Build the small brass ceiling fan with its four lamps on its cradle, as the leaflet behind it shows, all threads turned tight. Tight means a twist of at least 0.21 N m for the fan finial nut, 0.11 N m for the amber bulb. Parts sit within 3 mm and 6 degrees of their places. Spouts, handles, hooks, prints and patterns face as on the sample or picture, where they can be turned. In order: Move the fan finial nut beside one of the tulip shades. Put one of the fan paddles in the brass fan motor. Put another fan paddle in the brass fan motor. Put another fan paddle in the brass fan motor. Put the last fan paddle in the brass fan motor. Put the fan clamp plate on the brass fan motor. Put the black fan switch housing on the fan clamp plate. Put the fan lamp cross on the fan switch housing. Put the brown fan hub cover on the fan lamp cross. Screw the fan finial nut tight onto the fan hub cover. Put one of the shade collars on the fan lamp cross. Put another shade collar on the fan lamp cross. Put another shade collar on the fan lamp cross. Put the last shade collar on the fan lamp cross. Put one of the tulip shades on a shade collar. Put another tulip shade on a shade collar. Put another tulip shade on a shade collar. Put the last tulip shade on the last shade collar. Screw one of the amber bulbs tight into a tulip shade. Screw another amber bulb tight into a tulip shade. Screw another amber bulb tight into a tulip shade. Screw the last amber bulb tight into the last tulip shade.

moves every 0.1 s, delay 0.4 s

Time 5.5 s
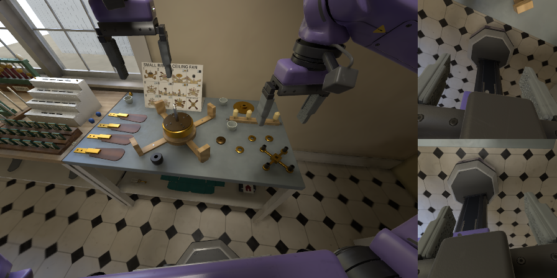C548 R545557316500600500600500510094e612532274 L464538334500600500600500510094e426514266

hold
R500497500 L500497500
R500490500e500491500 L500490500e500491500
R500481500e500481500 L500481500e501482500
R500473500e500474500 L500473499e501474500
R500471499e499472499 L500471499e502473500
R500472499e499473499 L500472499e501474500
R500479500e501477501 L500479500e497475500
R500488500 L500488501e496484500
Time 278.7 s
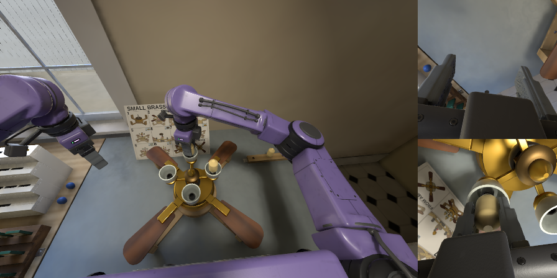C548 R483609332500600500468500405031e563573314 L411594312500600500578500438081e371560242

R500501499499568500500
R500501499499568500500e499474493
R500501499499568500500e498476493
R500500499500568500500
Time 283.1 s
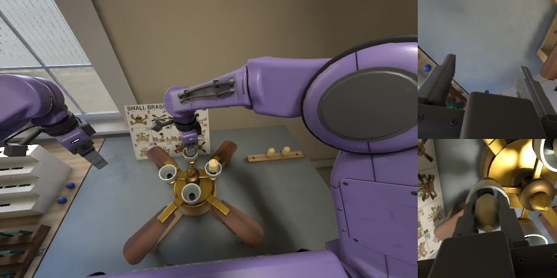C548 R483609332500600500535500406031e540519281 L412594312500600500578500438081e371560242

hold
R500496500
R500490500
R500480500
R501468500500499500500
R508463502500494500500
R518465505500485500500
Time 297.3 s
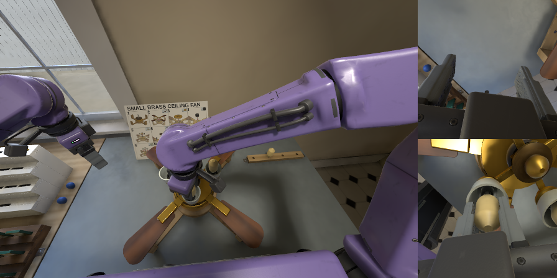C548 R488608292499600500532500595031e560512277 L412594312500600500578500438081e371560242

R501500499500573500500e499500499
R501500499499573500500e498500498
R501501499499573500500e494496490
R500500499500568500500
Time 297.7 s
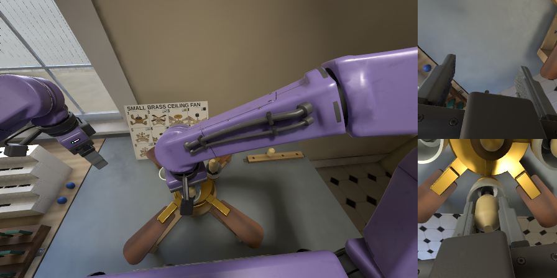C548 R488608292500600500597500524031e558510274 L412594312500600500578500438081e371560242

R500500499500548500500
Re493496489
hold
hold
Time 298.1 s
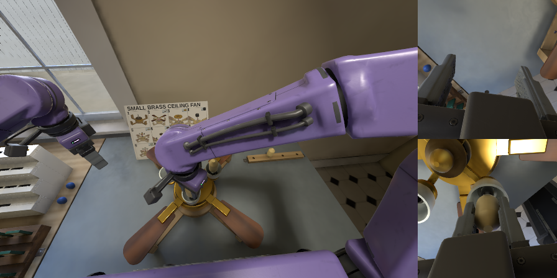C548 R488608292500600500580500440031e557510272 L412594312500600500578500438081e371560242

hold
hold
hold
R500500499500497500514
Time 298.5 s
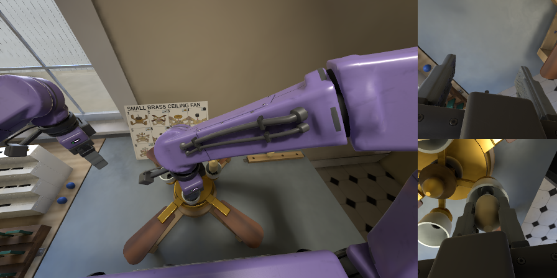C548 R488608292500600500548500412031e554508267 L412594312500600500578500438081e371560242

R500500499500491500500
R501500499500471500500
R501500500500451500500e516512529
R501500501500435500500
R501500502500431500500e521522540
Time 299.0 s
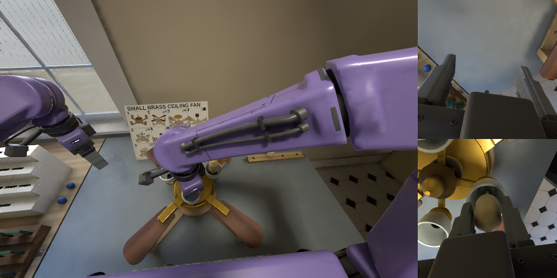C548 R488608292500600500550500413045e554508267 L411594312500600500578500438081e371560242

R500500501500430500500
R500500500500430500500e517527538
R500500500500429500500
R500500500500429500500e514531535
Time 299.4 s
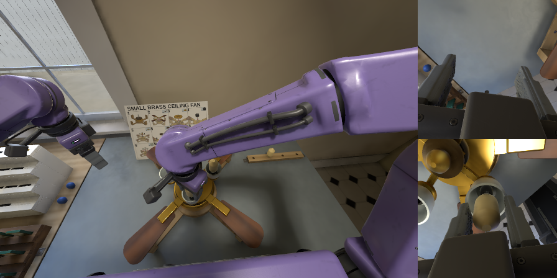C548 R488608292500600500590500456045e559511275 L411594312500600500578500438081e371560242

R500500500500430500500
R500500500500430500500e510534530
R500500500500430500500
R500500500500430500500e507536526
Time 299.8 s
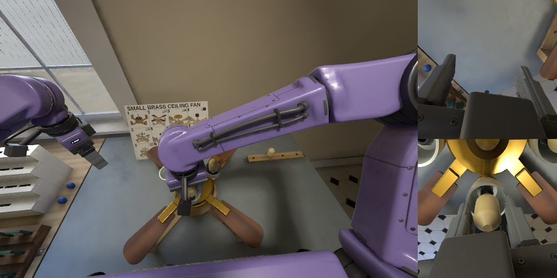C548 R488608292500600500592500539045e565520289 L412594312500600500578500438081e371560242

R500501500500430500500
R500501500500430500500e503536521
R500500500500429500500
R500500500500429500500e500537517
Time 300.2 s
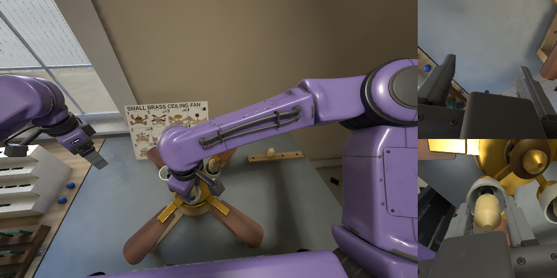C548 R488608292500600500540500592045e569531299 L411594312500600500578500438081e371560242

R500500500501429500500
R500501500501430500500e497538514
R500500500500430500500
R500500500500430500500e495538510
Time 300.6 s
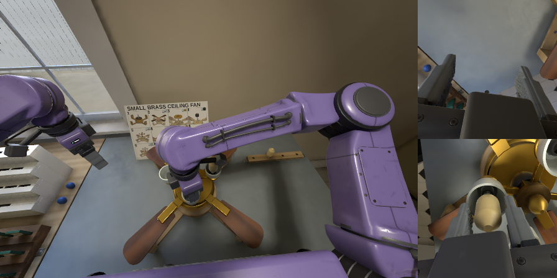C548 R488608292500600499447500585045e570544307 L411594312500600500578500438081e371560242

R500500500500430500500
R500501499500429500500e494539507
R500500499500429500500
R500500499500429500500e491538504
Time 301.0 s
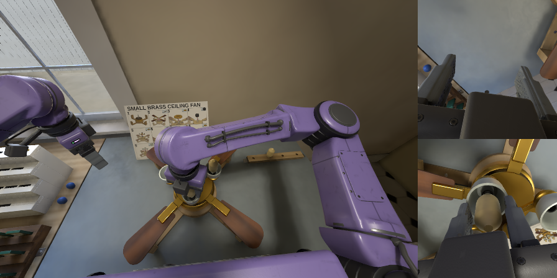C548 R488608292500600500401500515045e569556312 L411594312500600500578500438081e371560242

R500500500500430500500
R500501500500430500500
R500500500500430500500e495519500
R500500499500430500500e497512500
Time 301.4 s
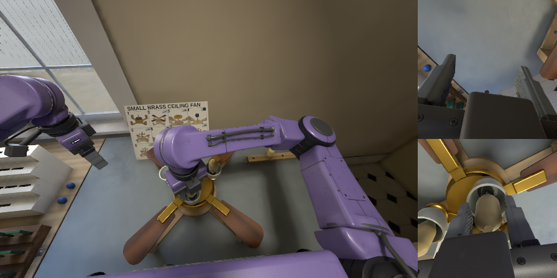C548 R488608292500600500425500434045e567569314 L411594312500600500578500438081e371560242

R500500500500430500500e498508500
R501500500500432500500
R500500500500447500500
R500500499500464500479
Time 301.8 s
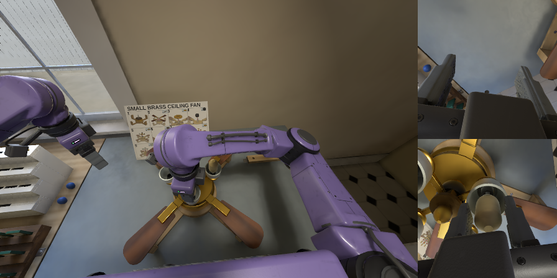C548 R488608292500600500501500400045e564580314 L411594312500600500578500438081e371560242

R500500500500482500500
hold
hold
R500500499500501500492
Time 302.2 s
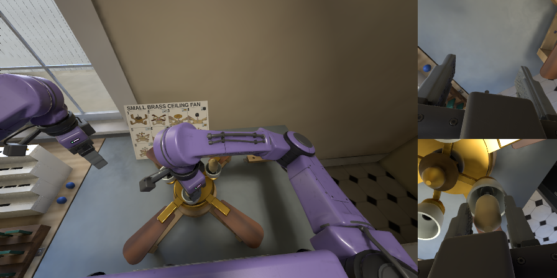C548 R488608292500600500569500428041e563583314 L412594312500600500578500438081e371560242

hold
hold
R501500499500525500500
R501501499500549500500e507482501
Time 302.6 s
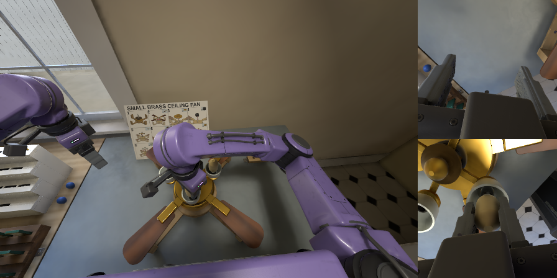C548 R488608292500600500577500436031e562585314 L412594312500600500578500438081e371560242

R501501500500568500500
R501501500500572500500
R501501500500573499500e510463500
R501501500500573499500
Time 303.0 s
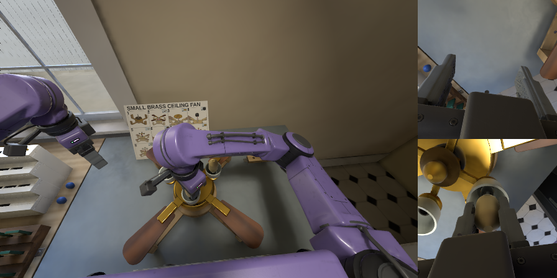C548 R488608292500600500566500425031e562584314 L411594312500600500578500438081e371560242

R501501500500574499500e506462496
R501500500500574499500
R501500500500574499500e505463493
R501500500500573499500
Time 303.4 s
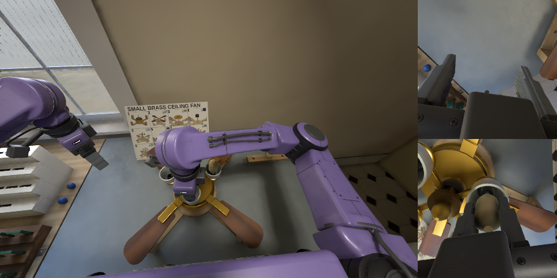C548 R488609292499600500486500401031e566575315 L411595312500600500578500438081e371560242

R501500500500573500500e503464490
R501501500500572500500
R501501500499572500500e501463486
R501501500499573500500e500463484
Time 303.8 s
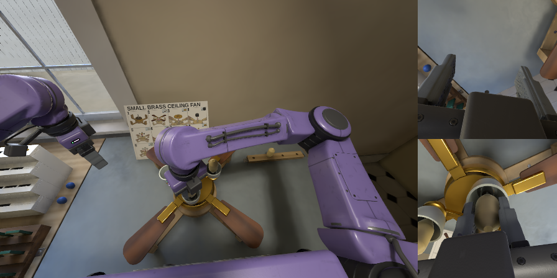C548 R488608292499600500414500449031e569561313 L412594312500600500578500438081e371560242

R501500500499573500500
R501500500500573499500e496464480
R501500500500572499500
R502500500500572499500e493465476
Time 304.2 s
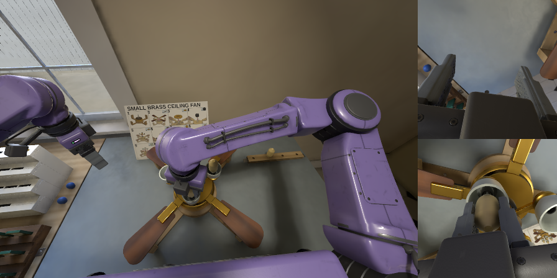C548 R488609292499600500406499534031e570548309 L412594312500600500578500438081e371560242

R502500500500572499500
R502500500500573499500e490467472
R502500500500573499500
R502500499500573499500e486470468
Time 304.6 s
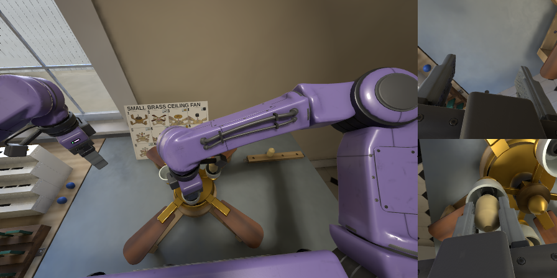C548 R488608292499600500467500594031e570535302 L412594312500600500578500438081e371560242

R501500499500572500500
R501500499500572500500
R501500499500572500500e480475462
R501500499500572500500e481480465
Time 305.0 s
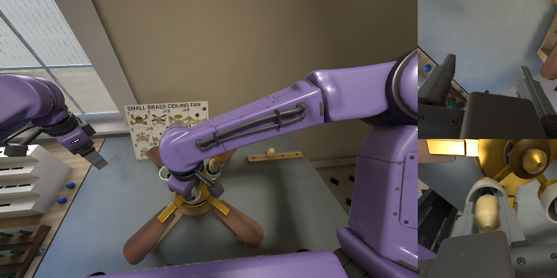C548 R488608292499600500553500585031e567523292 L412594312500600500578500438081e371560242

R501500499500572500500e487488476
R501500499500572500500e492494486
R501500499500573500500e491494486
R501500499500569500500
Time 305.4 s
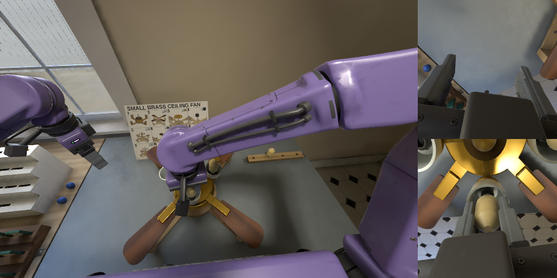C548 R488609292499600500599501513031e561513279 L412594312500600500578500438081e371560242

R501500499500548500500
R501500499500524500500
hold
hold
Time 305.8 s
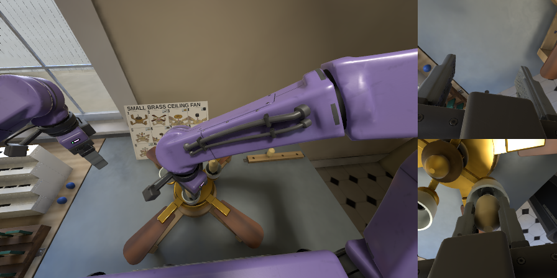C548 R488609292500600500573500431031e557510272 L412594312500600500578500438081e371560241

hold
R501500499500496500513
R501500499500490500500
R501500499500470500500e511507520
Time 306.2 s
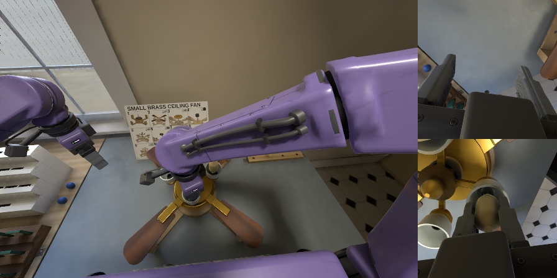C548 R488609292500600500547500412031e554508266 L412594312500600500578500438081e371560242

R500500500500449500500
R500500501500433500500e521518540
R500500501500428500500
R500500501500428500500e520525540
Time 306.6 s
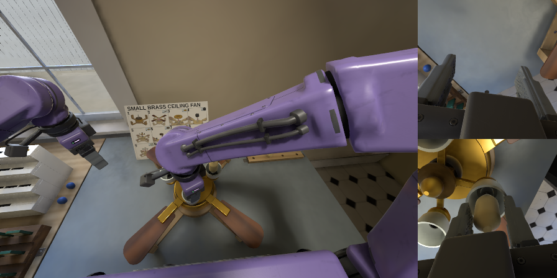C548 R488609292500600500553500415044e554508267 L412594312500600500578500438081e371560242

R501500500500428500500
R501500500500428500500e517531538
R500500500500428500500
R500500500501428500500e512534533
